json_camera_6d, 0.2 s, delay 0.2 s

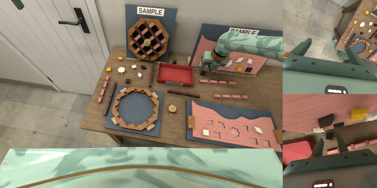R 357 -136 697, 3 35 94, 99 14 -8, 41. L -414 -260 363, 0 50 87, 100 0 0, 110. Base. Head 0 60. Camera 584, 0 -50 -87
{"right": {"position": [0.357, -0.136, 0.697], "rotation": [0.157, -0.927, 0.340, 0.987, 0.136, -0.084], "gripper": 0.041}, "left": {"position": [-0.414, -0.260, 0.363], "rotation": [0.000, -0.867, 0.499, 1.000, -0.001, -0.001], "gripper": 0.110}, "base": [0.000, 0.000, 0.000], "head": [0.000, 1.051]}

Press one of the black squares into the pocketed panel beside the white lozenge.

{"right": {"position": [0.356, -0.129, 0.714], "rotation": [0.165, -0.929, 0.332, 0.986, 0.144, -0.087], "gripper": 0.041}, "left": {"position": [-0.414, -0.260, 0.363], "rotation": [0.000, -0.867, 0.499, 1.000, -0.001, -0.001], "gripper": 0.110}, "base": [0.000, 0.000, 0.000], "head": [0.000, 1.051]}
